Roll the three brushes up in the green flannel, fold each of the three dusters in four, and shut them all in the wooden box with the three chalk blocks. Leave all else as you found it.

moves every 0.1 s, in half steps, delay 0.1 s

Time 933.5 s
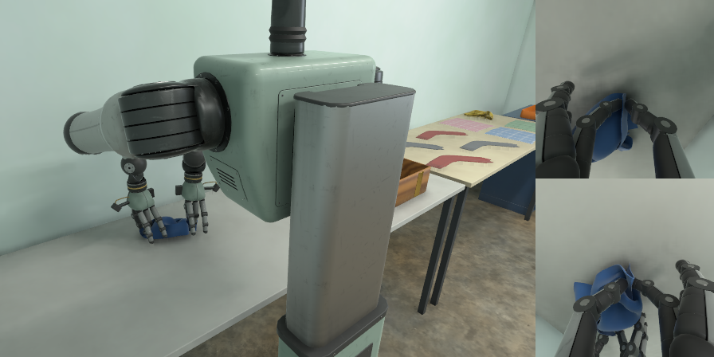C525 R436663518490599491551497414000t500496644i523578645m500513646r477589640e506551529 L396665507500600499422500563000t500509646i523423645m500491648r477416642e401563441

Lr500504502
Lr500504502
hold
hold
hold
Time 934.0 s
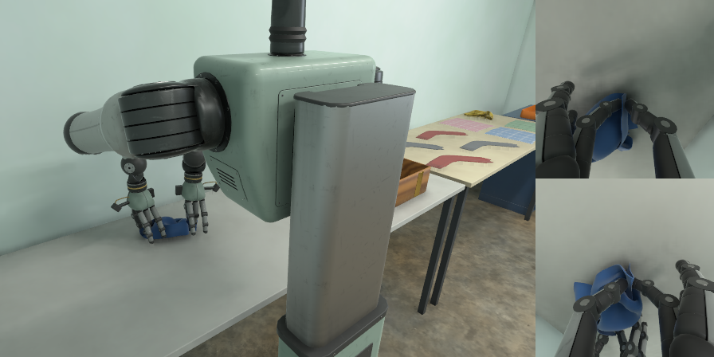C525 R436663518490599491551497414000t500496644i523578645m500513646r477589640e506551529 L396665507500600499422500563000t500509646i523423645m500491648r477423645e401563441

Lr500501500
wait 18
R506488496502502500500 L502486498500496500500
R510478494504504500500 L504474496500492500500e494482500
R514474494504504498500 L504466496502492500500
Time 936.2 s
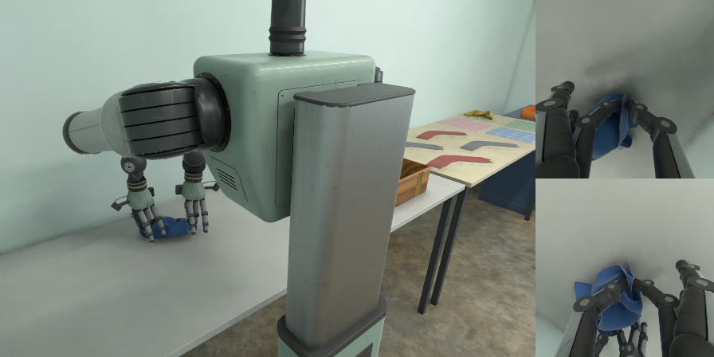C525 R437661518490599493550499413000t500496644i523578645m500513646r477589640e507550530 L396662508500600500420500561000t500509646i523423645m500491648r477422645e400561441

R516474494504504498500 L504468494500494500500
R516470492504506498500 L506464496500494500500
R518466490504506496500 L508462498500492500500
R524460486502514496500 L510456500500484500500
